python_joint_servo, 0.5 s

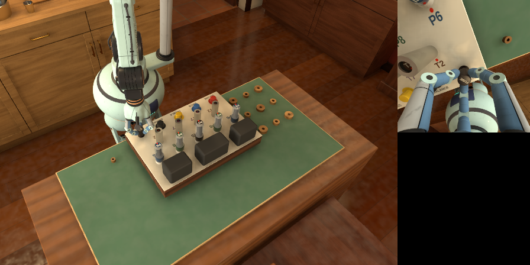R joints 22 1 135 5 37 119, 279 -116 103, 0 0 -100, -82 -57 0, 19, tips 0 -17 146, 16 8 146, -15 9 146. Torso joints 269. Base. Camera 1017 -381 999, -52 38 -77, 56 83 3
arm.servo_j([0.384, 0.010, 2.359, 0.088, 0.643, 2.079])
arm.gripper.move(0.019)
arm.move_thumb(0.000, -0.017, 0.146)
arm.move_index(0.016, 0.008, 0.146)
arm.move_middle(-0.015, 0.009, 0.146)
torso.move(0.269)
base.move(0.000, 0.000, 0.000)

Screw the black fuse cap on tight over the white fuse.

arm.servo_j([0.382, 0.007, 2.358, 0.083, 0.642, 2.898])
arm.gripper.move(0.004)
arm.move_thumb(0.000, -0.009, 0.142)
arm.move_index(0.003, 0.007, 0.141)
arm.move_middle(-0.006, -0.002, 0.140)
